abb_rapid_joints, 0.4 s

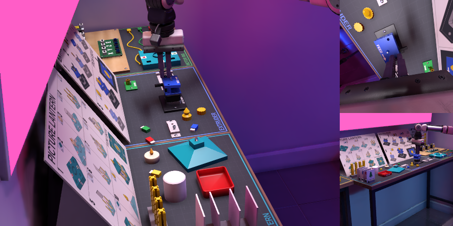R joints 48 87 -84 103 88 -96 -40, 746 28 89, 1 1 -100, 100 8 1, 7. Torso joints 590. Camera 615 1486 763, 8 -87 -48, -100 -5 -7
MoveAbsJ [48.3,86.5,-83.9,102.8,88.0,-95.8,-40.2], vmax, fine, tool0;
g_MoveTo 6.9;
Set_torso [589.6];

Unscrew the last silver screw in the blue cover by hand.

MoveAbsJ [48.5,87.5,-84.4,103.0,88.6,-95.7,-97.2], vmax, fine, tool0;
g_MoveTo 0.0;
Set_torso [588.1];
